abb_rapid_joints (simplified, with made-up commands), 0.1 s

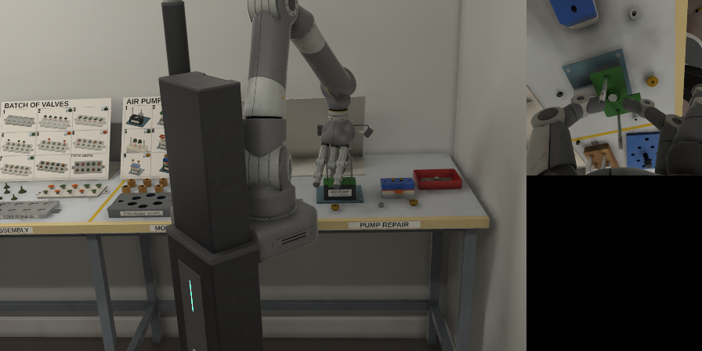R joints -45 17 -21 120 -6 53 152, 460 196 881, 0 0 -100, -84 -54 0, 26, tips 0 -26 158, 30 124 157, 0 23 160, -30 124 157. Torso joints 661. Base. Camera -698 -1167 1521, 51 79 -33, 83 -56 -5
MoveAbsJ [-44.9,16.6,-21.1,119.7,-5.5,52.8,152.2], v10, fine, tool0;
g_MoveTo 25.6;
Set_thumb [0.0,-25.9,157.8];
Set_index [30.3,124.3,157.0];
Set_middle [0.0,23.0,159.8];
Set_ring [-30.3,124.4,156.8];
Set_torso [661.4];
Set_base [0.0,0.0,0.0];

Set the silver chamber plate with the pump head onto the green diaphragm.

MoveAbsJ [-45.8,13.1,-21.8,117.8,-9.4,59.0,152.1], v300, fine, tool0;
g_MoveTo 26.0;
Set_thumb [0.0,-26.3,158.3];
Set_index [30.3,124.0,157.4];
Set_middle [0.0,23.4,159.2];
Set_ring [-30.3,124.3,157.2];
Set_base [-0.1,0.0,0.0];
